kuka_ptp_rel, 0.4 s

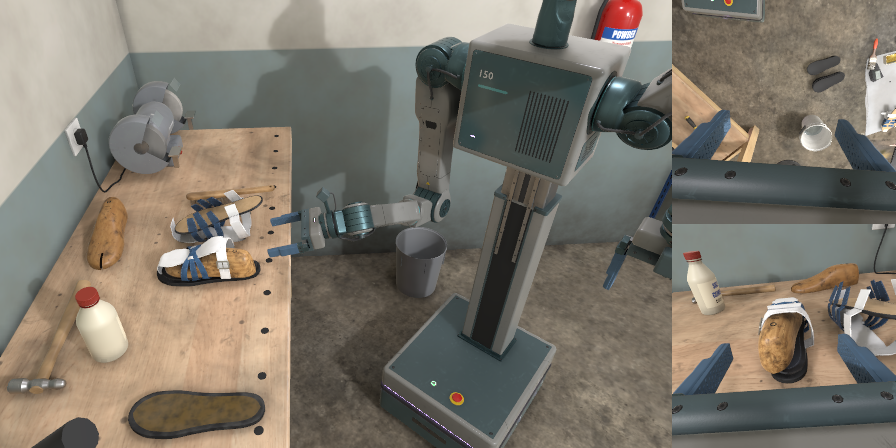R joints -1 -4 115 121 56 50, 565 -365 114, 68 -70 -22, -72 -69 0, 110. L joints -18 144 122 131 -48 25, 450 379 312, 0 0 -100, 0 100 0, 110. Torso joints 803. Camera 1165 358 856, -60 -52 -61, -66 75 0

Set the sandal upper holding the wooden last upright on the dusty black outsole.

END
